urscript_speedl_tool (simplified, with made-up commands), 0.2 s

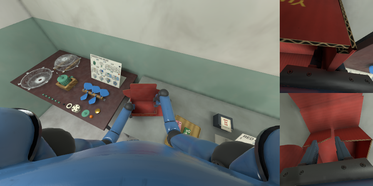R 156 828 410, -12 99 11, -2 11 -99, 45. L -96 886 411, -3 88 46, -100 -6 3, 23. Base. Camera 911, 0 84 54, 100 0 0

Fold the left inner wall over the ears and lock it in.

right: speedl(in_tool([0.000, 0.000, 0.000, 0.00, 0.00, 0.00]), a=5)
right: rq_move(133)
left: speedl(in_tool([-0.010, 0.009, -0.005, -0.18, -0.06, 0.09]), a=5)
left: rq_move(147)
set_base([0.000, 0.000, 0.00])
